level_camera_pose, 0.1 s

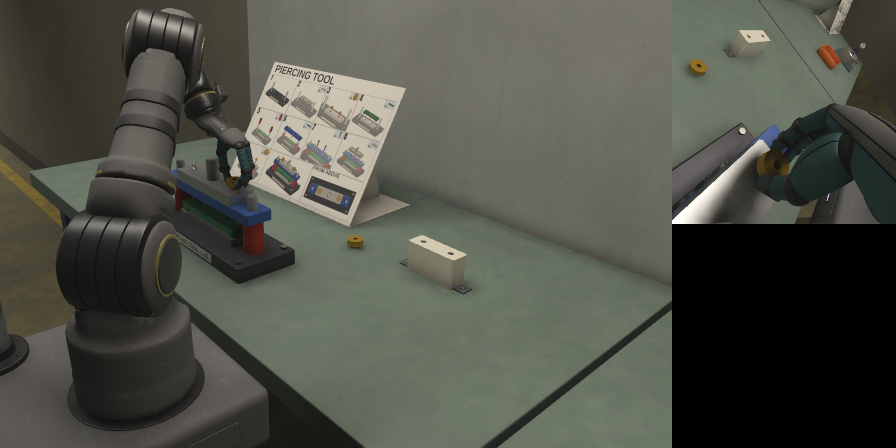R -168 352 997, 0 100 1, 77 0 -63, 23, tips 14 22 104, 20 57 106, 5 57 105. Base. Camera 500, 1 40 92, 100 -2 0
R458588499500600501577500437023t500500500i500500500m500500500 B500500500

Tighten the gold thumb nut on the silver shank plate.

R458588499501600500567499426008t502515496i499490497m500495498
